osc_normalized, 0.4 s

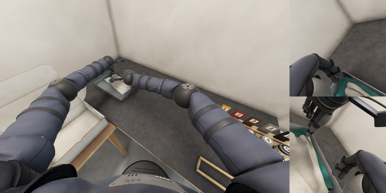R 694 184 942, 33 8 -94, 91 24 34, 31, tips 15 24 125, 24 70 125, 6 70 125, -10 40 66, -22 40 59. L 797 340 943, 18 10 -98, -85 -48 -21, 31, tips 15 -24 124, 23 -70 125, 6 -70 125, -10 -41 66, -22 -39 59. Base. Head 5 50. Camera 127 7 1437, 64 6 -77, 9 -100 0

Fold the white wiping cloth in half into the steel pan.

[-0.006, 0.007, 0.037, 0.000, 0.000, 0.000, 0.36, 0.000, 0.000, 0.000, 0.000, 0.000, 0.000, 0.000, 0.000, 0.000, 0.000, 0.000, 0.000, 0.000, 0.000, 0.000, -0.008, 0.005, 0.038, 0.000, 0.000, 0.000, 0.35, 0.000, 0.000, 0.000, 0.000, 0.000, 0.000, 0.000, 0.000, 0.000, 0.000, 0.000, 0.000, 0.000, 0.000, 0.000, 0.000, 0.000, 0.000, 0.000, 0.000]
